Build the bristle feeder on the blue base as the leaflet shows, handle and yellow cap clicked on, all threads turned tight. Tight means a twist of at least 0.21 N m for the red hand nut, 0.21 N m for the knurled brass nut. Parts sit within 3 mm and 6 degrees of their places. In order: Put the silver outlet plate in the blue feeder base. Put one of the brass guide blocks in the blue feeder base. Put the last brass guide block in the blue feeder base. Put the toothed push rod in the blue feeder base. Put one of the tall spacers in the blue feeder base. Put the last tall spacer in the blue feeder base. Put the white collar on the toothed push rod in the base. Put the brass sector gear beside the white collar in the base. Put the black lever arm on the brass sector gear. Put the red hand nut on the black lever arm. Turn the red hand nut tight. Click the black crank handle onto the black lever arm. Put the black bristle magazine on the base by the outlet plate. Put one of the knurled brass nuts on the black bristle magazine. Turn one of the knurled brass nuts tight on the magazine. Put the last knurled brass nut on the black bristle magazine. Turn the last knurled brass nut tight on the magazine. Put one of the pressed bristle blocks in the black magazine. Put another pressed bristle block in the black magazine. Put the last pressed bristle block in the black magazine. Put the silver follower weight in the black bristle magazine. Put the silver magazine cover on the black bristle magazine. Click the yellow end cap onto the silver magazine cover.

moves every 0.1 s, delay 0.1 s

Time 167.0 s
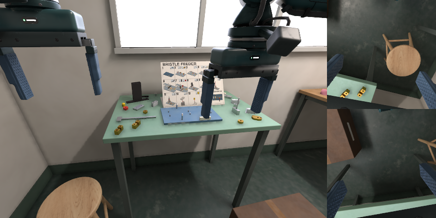C527 R535538316499600500402499481110e600499281 L452525311500600500402500481110e409484251 E489526

hold
E499511
E498535
E497565
E496585
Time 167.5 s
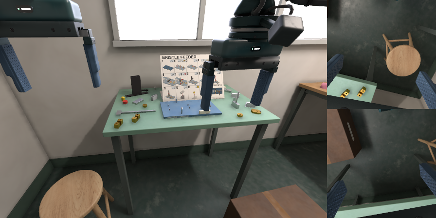C531 R535536317499600500402499480110e600497282 L452523311500600501402500481110e409483251 E489530

E496583
E497559
hold
hold
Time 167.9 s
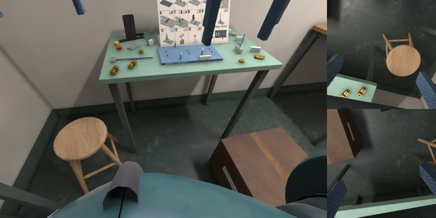C549 R533529320499600500402499479110e599490286 L451516313500600500402500479110e409475252 E488549

hold
hold
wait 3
R500496500e500496500 L500496500e500496500
R500489500e500489500 L500489500e500489500
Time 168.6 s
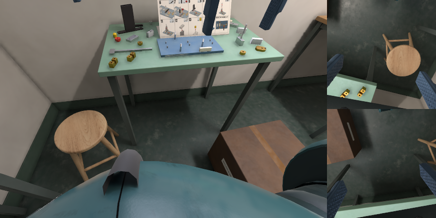C550 R533529320499600500402499479110e599489286 L451515313500600500402500479110e409475252 E488550

R500480500e500481500 L500480500e500482500
R500474500e499477500 L500474500e501478500
R500473500e499477500 L500474500e501477500
R500476500e499478500 L500476500e501478500
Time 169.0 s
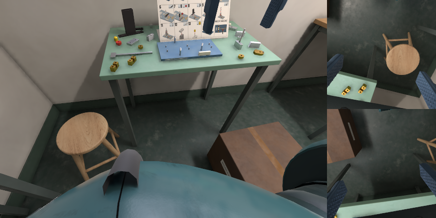C550 R533527320499600500402499479110e599488286 L451514313500600501402500479110e409474253 E488550

R500479500e500479500 L500478500e500479500
R500480500e500479500 L500479500e500479500
R500480500e500479500 L500480500e500479500
R500483500e501480500 L500483500e499479500
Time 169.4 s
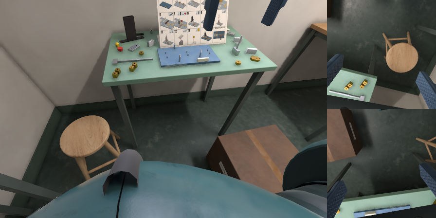C550 R533527320499600500402499479110e599489286 L451514313500600501402500479110e409475253 E488550

R500489500e502484500 L500489500e498483500
hold
R500500500
L500501500
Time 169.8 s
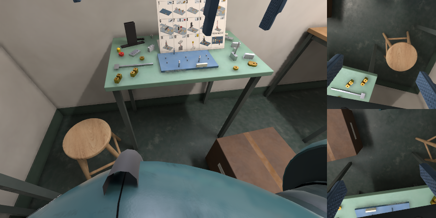C550 R533529320499600500402499479110e599489286 L451516313500600501402500479110e409475253 E488550

hold
hold
B502499500
B509496499
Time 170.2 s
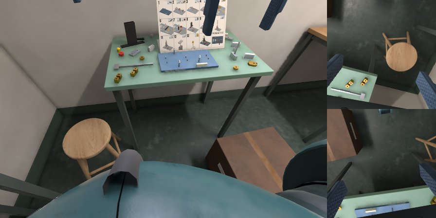C550 R533529320499600500402499479110e599489286 L451516313500600500402500479110e409475253 E488550

B519492498
B530487497
B539483496
B547480495
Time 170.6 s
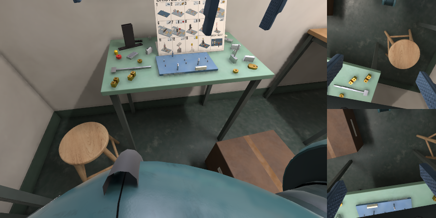C550 R533528320500600500402500479110e599489284 L451516313500600501402500479110e408475250 E488550

B553477494
L500500501 B559475494
B562473494
B564472493
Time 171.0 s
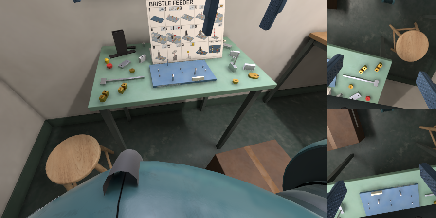C550 R533529320499600500402499479110e599489286 L451516313500600501402500479110e409475252 E488550

B564472493
B563473493
B560475494
B555477494
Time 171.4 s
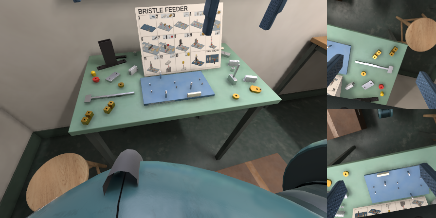C550 R533529320499600500402499479110e598489283 L451516313500600500402500479110e408475249 E488550

B548479495
B541482496
B532486497
B522490497
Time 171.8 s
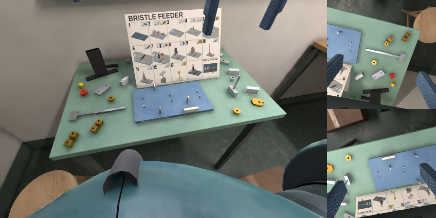C550 R533529320499600499402499479110e599489284 L451516313500600500402500479110e408475250 E488550

B512495498
hold
hold
hold
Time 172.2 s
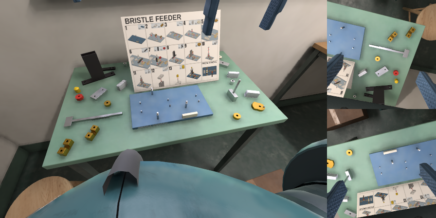C550 R533529320499600500402499479110e599489286 L451516313500600500402500479110e409475253 E488550

hold
hold
hold
hold
L498509505500498500500
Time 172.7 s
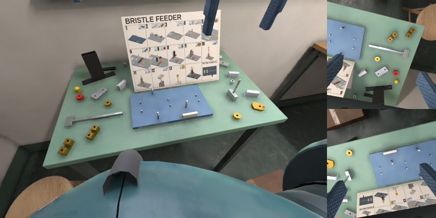C550 R533529320499600500402499479110e599489286 L451516313500600500402500479110e409475252 E488550

L495519511500495500482
L491531518500492500500
L489538522500490500500e491516518
L488543525500488500500
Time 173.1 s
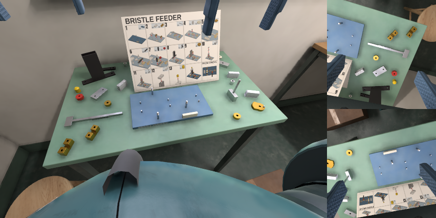C550 R533529320499600500402499479110e599489286 L449522317500600500404500473100e408477255 E488550

L488545526500488500500
L488544526500488500500
L489544525500488500500
L488544525501488500500e494523522
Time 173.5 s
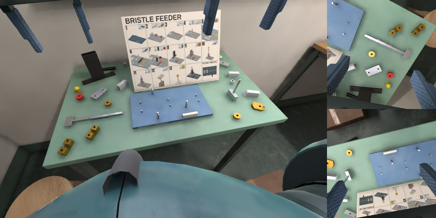C550 R533528320499600500402499479110e599489286 L444541328500600500410500457092e405484264 E488550

L488544526501488500500e494526522
L488544526501488500500e494530523
L489544526500488500500
L488544526500488500500
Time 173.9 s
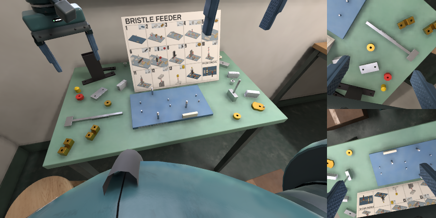C550 R533529320499600500402499479110e599489286 L439559339500600500419500442092e403495273 E488550

L488544526501489500500e502530520
L488544526501489500500e501535520
L488545525500488500500e505533519
L488545526500488500500
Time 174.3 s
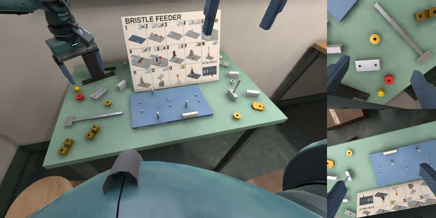C550 R533528320499600500402499479110e599489286 L434578349500600500430500429092e404508282 E488550

L488544526501488500500
L488544526501488500500
L489543525501489500500
L491537520501491500500
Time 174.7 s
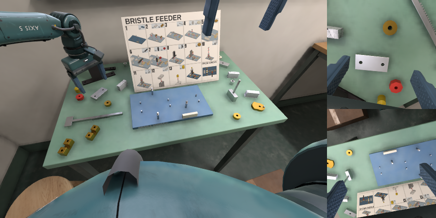C550 R533529320499600500402499479110e599489286 L428596360500600500443500418092e409523290 E488550

L494528514501494500500
L497514507
hold
hold
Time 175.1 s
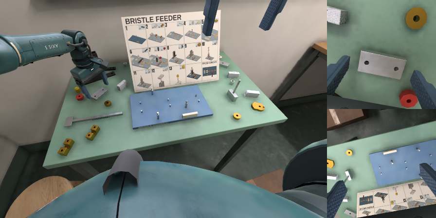C550 R533529320499600500402499479110e599489286 L426609366500600500451500413092e415534294 E488550

L499500500
L499502500
L499508500
L498513500500499501500
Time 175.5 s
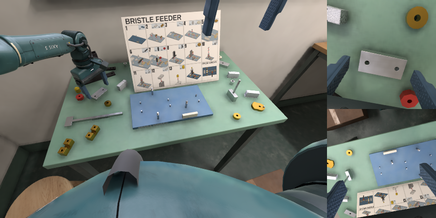C550 R533529320499600500402499479110e599489286 L425609366500600500451500413092e415534294 E488550

L499513500
L500508500
L500504500
L500501501
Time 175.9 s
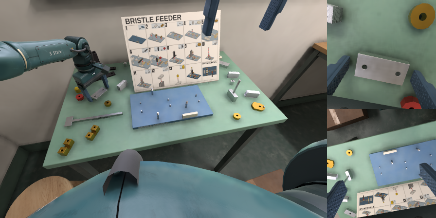C550 R533529320499600500402499479110e599489286 L425613366499600500452500412092e416537295 E488550

hold
L501499500500500500460
L500500499500500500460
L500500500500500500460
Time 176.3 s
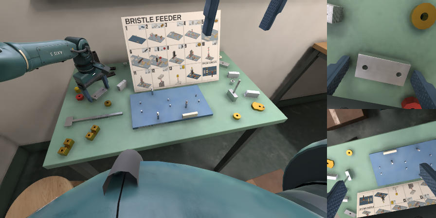C550 R533529320499600500402499479110e599489286 L425614366499600500452500412089e416537295 E488550

L500500500500500500460
L500500500500500500460
L500500500500500500490
L500498500500500500490
L501489500500500500490
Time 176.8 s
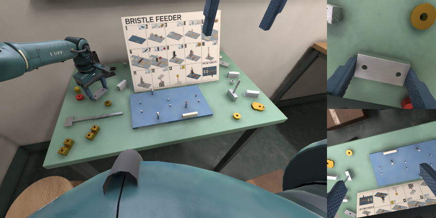C550 R533529320499600500402499479110e599489286 L425614366499600500452500412072e416537295 E488550

L503480499500499500500
L512477494500494500500
L524482487500489500500
L534489481500485500500
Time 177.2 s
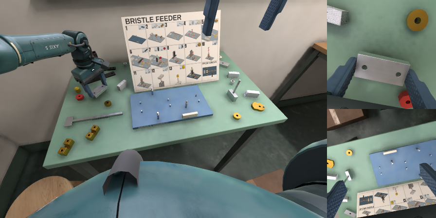C550 R533529320499600500402499479110e599489286 L428606364499600501457500410072e414529293 E488550

L540495478499483499500
L543498477499481499500
L543499478500480499500
L543499477500480500500
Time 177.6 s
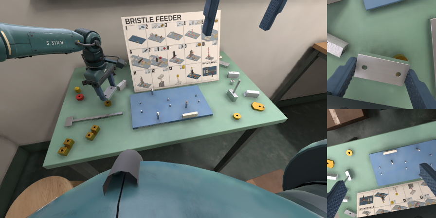C550 R533529320499600500402499479110e599489286 L443604357499600500477500403072e414524293 E488550

L543499477499481500500
L543499477499481500500
L541499479500481499500
L532502483500485499500
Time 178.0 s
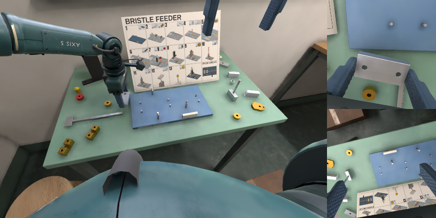C550 R533529320499600500402499479110e599489286 L461604348499600500505500400072e420518293 E488550

L522504488500490500500
L511504494500495500500
hold
L500500500
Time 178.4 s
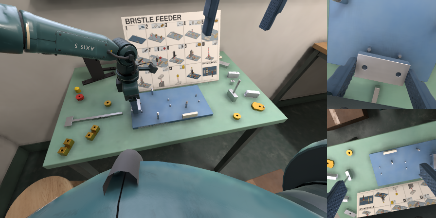C550 R533529320499600500402499479110e599489286 L471605342499600501521501402072e425516294 E488550

hold
hold
L503500501
L507500502
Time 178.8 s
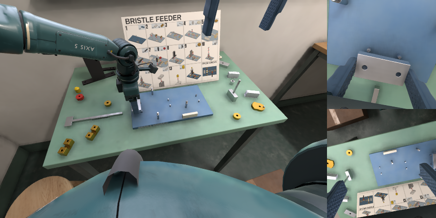C550 R533529320499600500402499479110e599489286 L471606342500600501521501402072e425516294 E488550

L510500502
L509500502
L506501501
L503501501
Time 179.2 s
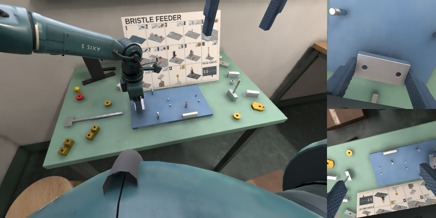C550 R533529320499600500402499479110e599489286 L474606343500600501521501402072e427517295 E488550

L502502501
L501503501
L501505500
L500506500
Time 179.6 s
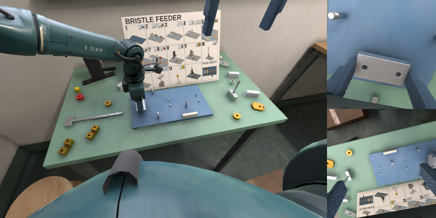C550 R533529320499600500402499479110e599489286 L475607344500600501521501402072e428518296 E488550

L500507499
L500506500
L500505500
L500504500
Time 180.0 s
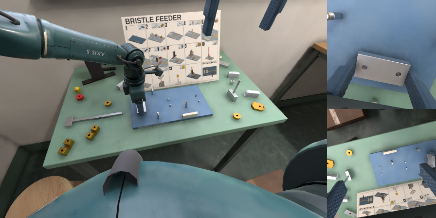C550 R533529320499600500402499479110e599489286 L475610343500600501521501402072e429520296 E488550

hold
hold
hold
L499501500499499500510
L499501500499499500507
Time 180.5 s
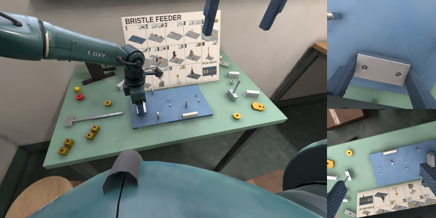C550 R533529320499600500402499479110e599489286 L475610343500600501521501402072e429520296 E488550

L500501500500500500500
hold
L500494500
L499485500
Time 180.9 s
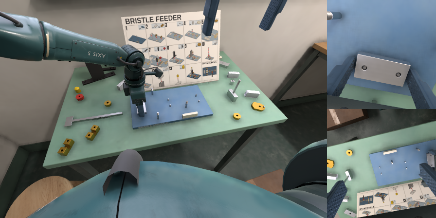C550 R533529320499600500402499479110e599489286 L475610343500600500521500402079e429520296 E488550

L495479497500502499494
L487480491500505497500
L477487484501508495500
L467495477501511494500
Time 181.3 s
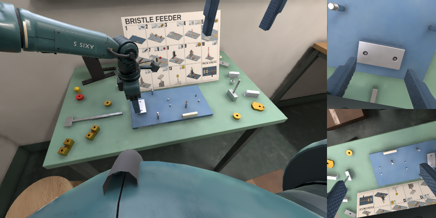C550 R533529320499600500402499479110e599489286 L470602340503600501515500401073e420514292 E488550

L462500473500513493500
L460502471500514492500
L460502471500515492500e451503470
L460502471499515493500e452509467
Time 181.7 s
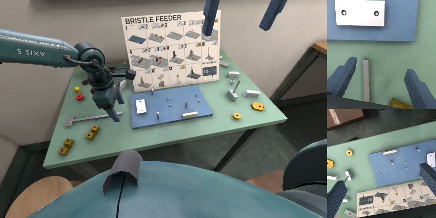C550 R533529320499600500402499479110e599489286 L454603328514599500495501400073e399514281 E488550

L461501472499514493500e453518465
L462502472498513493500e457519463
L468504476498511495500
L478506483499508497500
